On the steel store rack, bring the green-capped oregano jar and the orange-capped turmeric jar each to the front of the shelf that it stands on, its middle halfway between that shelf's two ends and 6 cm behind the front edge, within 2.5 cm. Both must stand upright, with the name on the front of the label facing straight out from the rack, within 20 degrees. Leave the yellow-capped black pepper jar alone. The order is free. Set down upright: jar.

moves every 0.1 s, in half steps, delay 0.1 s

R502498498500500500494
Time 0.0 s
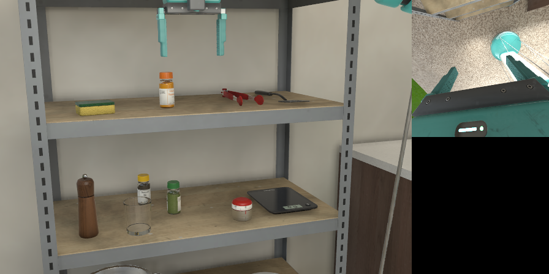C511 R495502488500600500596500529110e549445495

R496500502500498502500
R489504511502498504488
R475508525505494508500e494510505
R460512541508490513483e487524508
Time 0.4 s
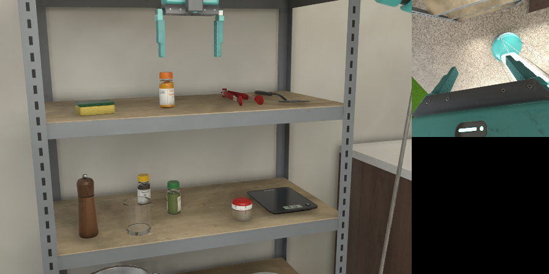C511 R493503490498600501595501531099e548444495

R446510556514488517500e484526504
R434504572520486520494e482518500
R433498584526484519500e482516498
R438492592530484519500e477524497
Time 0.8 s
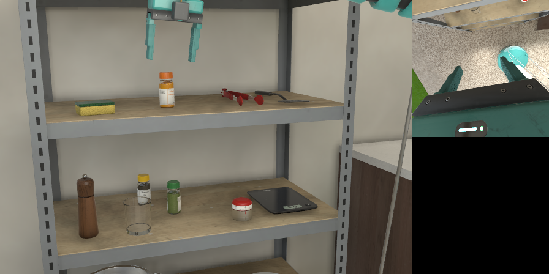C511 R481505503486598510591509540086e545448495

R447492599532488517500e480538498
R460498605532494515500e487544506
R474508610532500515500e489562509
R488522610532508513500
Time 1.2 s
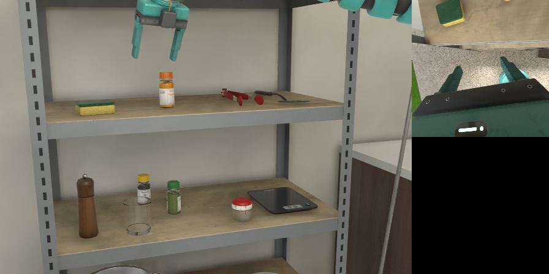C511 R470504524475592529587509548086e541453495

R500524609534510512500
R514516605536510512500
R525508598535510510500
R530496589537508508500e512584503
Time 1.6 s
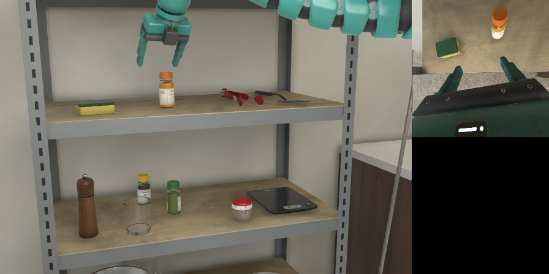C511 R470509547470580552590505544086e541468499

R531492579535504504500e512574499
R525494564528502503500
R516494551522500502500
R510502535514500500500
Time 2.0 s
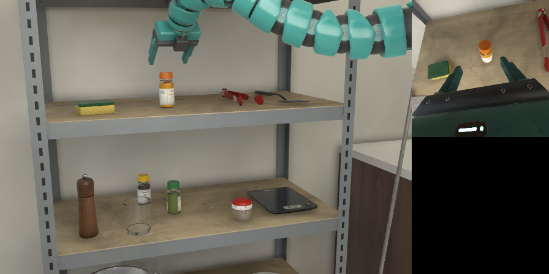C511 R475507562469566568591498542086e544483500

R504500520508500501500
hold
hold
hold
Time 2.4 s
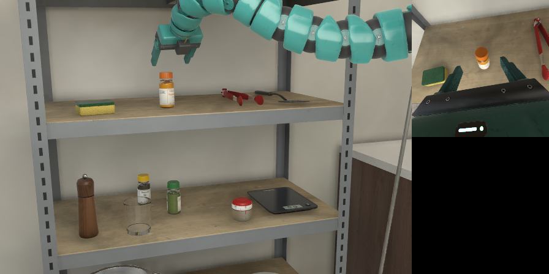C511 R476508567469563572591496542086e544486501

hold
hold
R502496498
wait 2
R502500498500498500500
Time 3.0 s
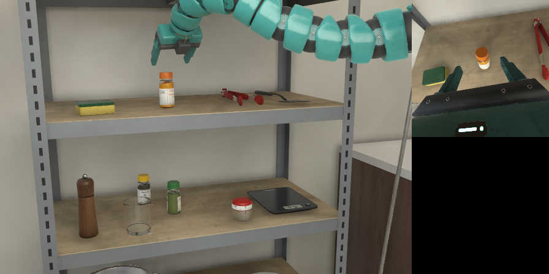C511 R476508566469563572591496542086e544486501

R498508504502496500500
R494520515502494502500
R489534529502492502500
R487544542504488504500
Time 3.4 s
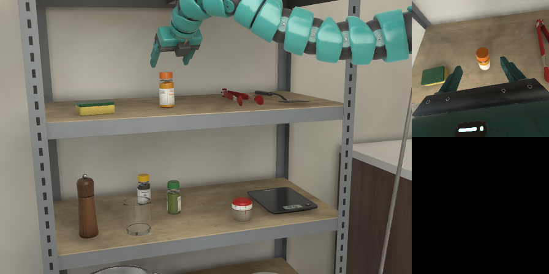C511 R475510568467562571590496544086e545488502

R483542548505484506500
R484536550505484506500
R485528542503486506500
R485522532503488508500
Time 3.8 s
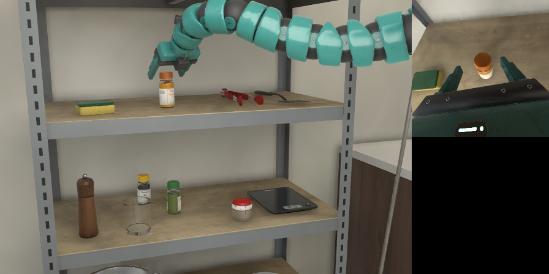C511 R471519578459559569585497552086e547492511

R488512521503490508500
R493506513
R499502506
hold
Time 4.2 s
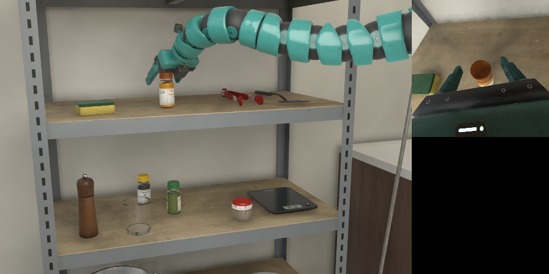C511 R468523583453557567582499558086e549493516

hold
R502498498500498500460
R502498498500500500460
R502498498500500500460
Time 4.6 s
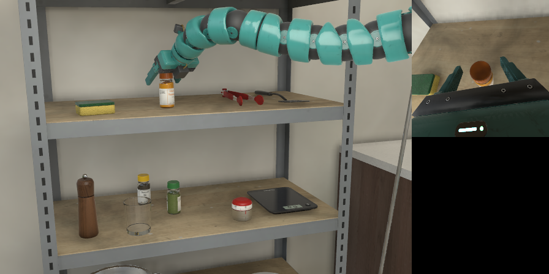C511 R468523584452557567581500558086e549493516

hold
R502498498500500500460
R502498498500500502470
hold
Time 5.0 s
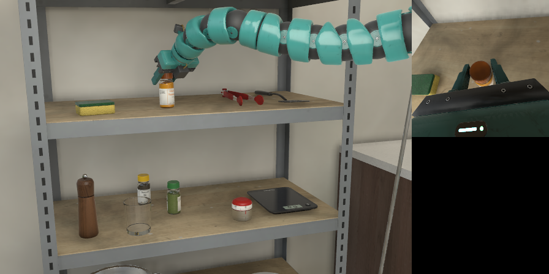C511 R468523584452557567581500558046e549493516

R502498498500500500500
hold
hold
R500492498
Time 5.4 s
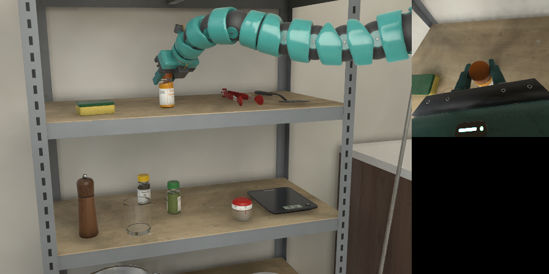C511 R468523584452557567581500558038e549494516

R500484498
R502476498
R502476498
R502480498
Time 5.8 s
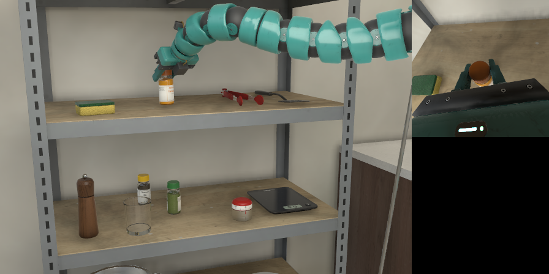C511 R468520584452557567581500558038e549492516

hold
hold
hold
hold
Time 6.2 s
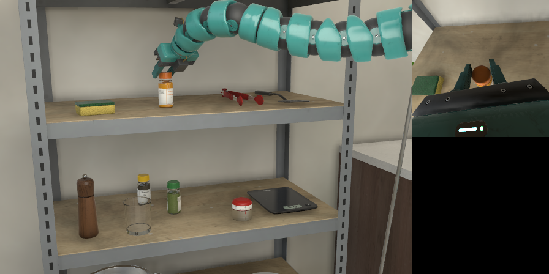C511 R468518584452557567581500558040e549490517

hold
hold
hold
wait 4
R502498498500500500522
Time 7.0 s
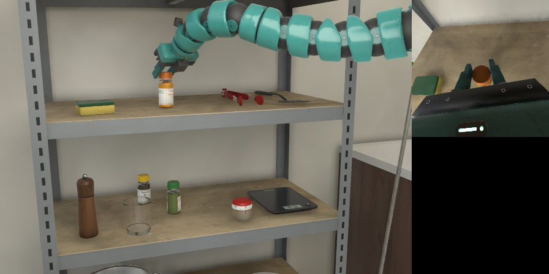C511 R468518584452557567581500558038e549490517

hold
hold
hold
R502500498
R502504496
